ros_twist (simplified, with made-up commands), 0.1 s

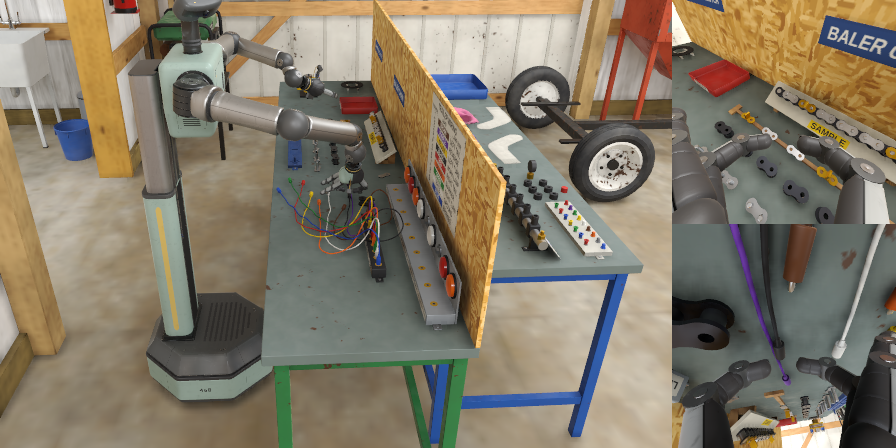R 596 -58 26, -6 46 -89, -99 6 10, 25, tips 0 -23 129, 23 100 131, 0 20 131, -23 100 131. L 562 516 227, 73 50 -47, 57 -82 1, 25, tips 0 23 129, 23 -102 129, 0 -20 131, -23 -103 129. Base. Camera 429 -2123 1057, 5 87 -49, 100 -5 0

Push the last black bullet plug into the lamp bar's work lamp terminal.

right_twist: {linear: {x: -0.003, y: 0.001, z: -0.058}, angular: {x: 0.00, y: 0.00, z: 0.00}}
right_gripper: {position: 0.026}
right_thumb: {thumb_x: 0.000, thumb_y: 0.000, thumb_z: 0.000}
right_index: {index_x: 0.000, index_y: 0.000, index_z: 0.000}
right_middle: {middle_x: 0.000, middle_y: 0.000, middle_z: 0.000}
right_ring: {ring_x: 0.000, ring_y: 0.000, ring_z: 0.000}
left_twist: {linear: {x: 0.000, y: 0.000, z: 0.000}, angular: {x: 0.00, y: 0.00, z: 0.00}}
left_gripper: {position: 0.025}
left_thumb: {thumb_x: 0.000, thumb_y: 0.000, thumb_z: 0.000}
left_index: {index_x: 0.000, index_y: 0.000, index_z: 0.000}
left_middle: {middle_x: 0.000, middle_y: 0.000, middle_z: 0.000}
left_ring: {ring_x: 0.000, ring_y: 0.000, ring_z: 0.000}
cmd_vel: {linear: {x: 0.000, y: 0.000}, angular: {z: 0.00}}
